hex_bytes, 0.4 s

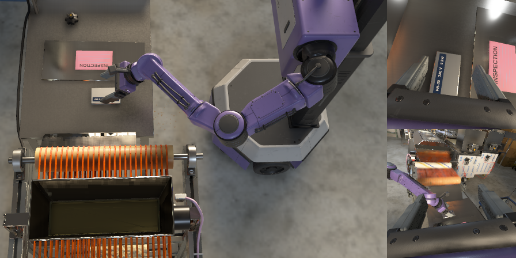R -16 1155 1071, -31 18 -93, -91 -33 24, 94. L -148 1554 784, -70 72 -3, -5 0 100, 83. Camera 2195, 9 92 38, 100 -9 0

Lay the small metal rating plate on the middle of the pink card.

8008008008008008000007A77ED8848117FD7ED26B
